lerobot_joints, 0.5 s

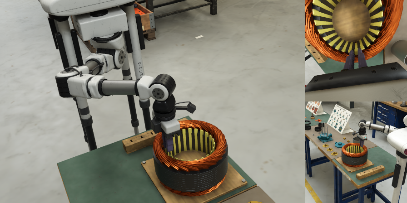R joints 42 101 -84 88 -79 97 -45, 795 23 969, 0 -1 -100, 100 3 0, 12. Torso joints 592. Base. Camera 1635 -278 1725, -80 25 -54, 37 92 -11
{"j1.pos": 42.3, "j2.pos": 101.1, "j3.pos": -83.8, "j4.pos": 87.9, "j5.pos": -79.5, "j6.pos": 96.7, "j7.pos": -45.3, "grip.pos": 11, "t1.pos": 591.8, "forward.pos": 0.0, "left.pos": 0.0, "turn_left.pos": 0.0}

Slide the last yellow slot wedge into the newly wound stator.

{"j1.pos": 42.4, "j2.pos": 100.3, "j3.pos": -84.8, "j4.pos": 88.4, "j5.pos": -80.3, "j6.pos": 95.9, "j7.pos": -45.0, "grip.pos": 0, "t1.pos": 591.8, "forward.pos": -0.1, "left.pos": 0.0, "turn_left.pos": 0.0}
